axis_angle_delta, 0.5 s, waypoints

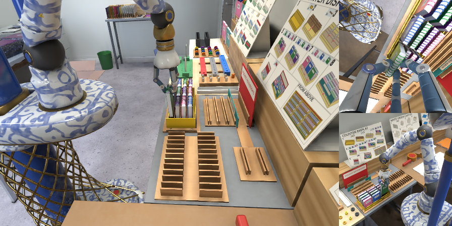R 432 75 152, 2 -2 -100, 100 -3 2, 17, tips 0 -15 148, 14 10 147, -14 10 147. Base. Camera 498 -624 507, -9 83 -55, 100 6 -6

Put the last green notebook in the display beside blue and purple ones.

position: -0.1 0.0 -2.3; rotation: 1.00 0.06 0.03 1.1; gripper: 0.2; thumb: 0.0 1.7 -0.8; index: -0.3 -1.1 -0.3; middle: 0.3 -1.1 -0.3
base: 0.0 0.0 0.0
